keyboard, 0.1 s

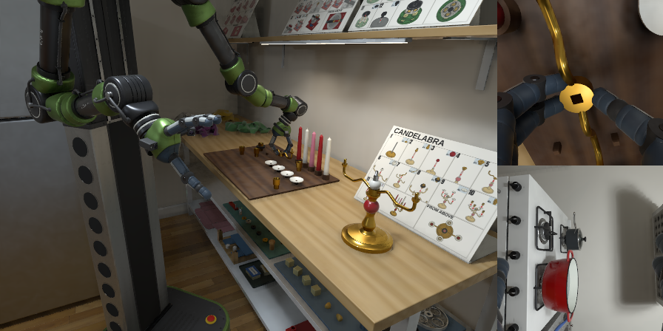R -76 193 542, 81 14 -56, 12 -99 -7, 126, tips 0 -75 146, 12 74 147, -12 74 147. L 158 486 1458, 1 100 1, -99 1 -11, 20, tips 0 18 144, 12 -18 146, -12 -20 146. Base. Camera 535, 0 36 93, 100 0 0

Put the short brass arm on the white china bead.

L> r7 x15
